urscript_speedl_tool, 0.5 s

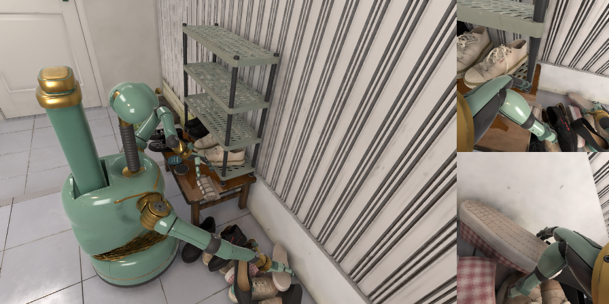R 322 1071 509, 24 97 5, 96 -23 -15, 81, tips 13 -16 100, 18 101 97, 4 102 98. L -31 729 771, 48 66 -58, -51 -32 -80, 81, tips 13 13 102, 18 -92 103, 4 -92 104. Camera 1150, 6 62 79, 100 -9 0

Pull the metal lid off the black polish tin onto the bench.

speedl(in_tool([0.000, -0.001, -0.002, 0.00, 0.00, 0.00]), a=5) # right
rq_move(60) # right
set_thumb([0.005, 0.081, 0.005]) # right
set_index([-0.002, -0.050, 0.011]) # right
set_middle([0.000, -0.026, 0.005]) # right
speedl(in_tool([0.000, 0.000, 0.000, 0.00, 0.00, 0.00]), a=5) # left
rq_move(0) # left
set_thumb([0.000, 0.000, 0.000]) # left
set_index([0.000, 0.000, 0.000]) # left
set_middle([0.000, 0.000, 0.000]) # left
